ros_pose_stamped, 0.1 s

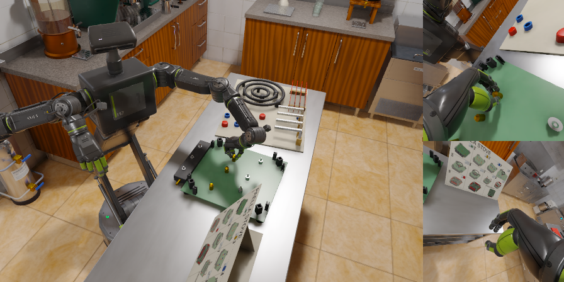R 440 -288 1165, 0 0 -100, 100 0 0, 28, tips 16 25 124, 24 69 125, 7 69 125, -10 41 66, -22 39 60. L 516 275 953, -1 -1 -100, 100 7 -1, 8, tips 15 -34 124, 24 -57 125, 6 -58 125, -10 -43 56, -22 -42 51. Base. Camera 1245 -494 1948, -57 49 -65, 63 77 3
right_pose: {position: {x: 0.4400, y: -0.2882, z: 1.1654}, orientation: {x: -0.709, y: -0.705, z: 0.000, w: 0.001}}
right_gripper: {position: 0.0281}
right_thumb: {thumb_x: 0.0158, thumb_y: 0.0254, thumb_z: 0.1238}
right_index: {index_x: 0.0236, index_y: 0.0685, index_z: 0.1250}
right_middle: {middle_x: 0.0065, middle_y: 0.0685, middle_z: 0.1251}
right_ring: {ring_x: -0.0100, ring_y: 0.0406, ring_z: 0.0662}
right_little: {little_x: -0.0215, little_y: 0.0389, little_z: 0.0596}
left_pose: {position: {x: 0.5165, y: 0.2749, z: 0.9534}, orientation: {x: 0.683, y: 0.730, z: -0.009, w: 0.001}}
left_gripper: {position: 0.0084}
left_thumb: {thumb_x: 0.0154, thumb_y: -0.0341, thumb_z: 0.1242}
left_index: {index_x: 0.0240, index_y: -0.0573, index_z: 0.1252}
left_middle: {middle_x: 0.0059, middle_y: -0.0576, middle_z: 0.1252}
left_ring: {ring_x: -0.0104, ring_y: -0.0429, ring_z: 0.0558}
left_little: {little_x: -0.0221, little_y: -0.0420, little_z: 0.0511}
base: {forward: 0.0000, left: 0.0000, turn_left: 0.000}

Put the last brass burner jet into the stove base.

right_pose: {position: {x: 0.4400, y: -0.2887, z: 1.1654}, orientation: {x: -0.709, y: -0.705, z: 0.001, w: 0.001}}
right_gripper: {position: 0.0279}
right_thumb: {thumb_x: 0.0160, thumb_y: 0.0249, thumb_z: 0.1237}
right_index: {index_x: 0.0237, index_y: 0.0690, index_z: 0.1250}
right_middle: {middle_x: 0.0063, middle_y: 0.0692, middle_z: 0.1251}
right_ring: {ring_x: -0.0100, ring_y: 0.0407, ring_z: 0.0660}
right_little: {little_x: -0.0213, little_y: 0.0389, little_z: 0.0597}
left_pose: {position: {x: 0.5157, y: 0.2756, z: 0.9536}, orientation: {x: 0.611, y: 0.792, z: -0.006, w: 0.000}}
left_gripper: {position: 0.0101}
left_thumb: {thumb_x: 0.0153, thumb_y: -0.0320, thumb_z: 0.1243}
left_index: {index_x: 0.0235, index_y: -0.0593, index_z: 0.1251}
left_middle: {middle_x: 0.0065, middle_y: -0.0597, middle_z: 0.1253}
left_ring: {ring_x: -0.0106, ring_y: -0.0432, ring_z: 0.0555}
left_little: {little_x: -0.0214, little_y: -0.0411, little_z: 0.0508}
